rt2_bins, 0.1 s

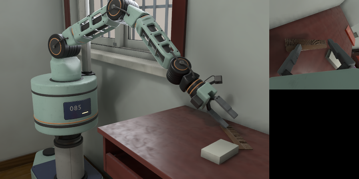R 877 196 48, 79 20 -57, 60 -44 67, 79. Camera 1332 -500 350, -78 57 -26, 58 81 1

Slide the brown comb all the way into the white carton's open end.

0 122 128 128 128 128 132 0
